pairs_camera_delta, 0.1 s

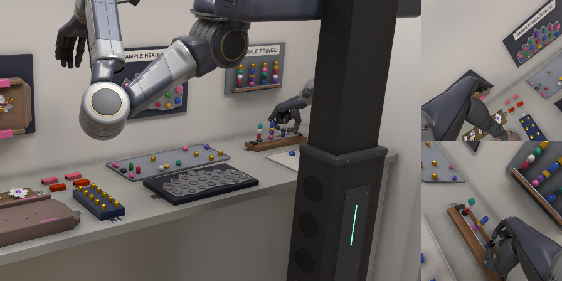R 244 -29 1976, -11 94 33, -88 -24 42, 12, tips 18 27 107, 18 65 108, 6 45 65, -10 42 57, -21 41 52. L -300 -174 1392, -5 95 31, 57 28 -77, 96, tips 15 12 123, 21 -106 124, 4 -106 125, -13 -107 122, -28 -104 102. Base. Camera 1434, 6 -95 -31

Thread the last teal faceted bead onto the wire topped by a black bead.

R: position x=+0 y=-1 z=+0 grip=+2 thumb thumb_x=+0 thumb_y=-1 thumb_z=+0 index index_x=+0 index_y=+2 index_z=+0 middle middle_x=+0 middle_y=-1 middle_z=+7 ring ring_x=+0 ring_y=-3 ring_z=+6 little little_x=+0 little_y=-2 little_z=+4 | L: position x=+0 y=+0 z=+0 rotation rx=+0.0 ry=+0.0 rz=+0.1
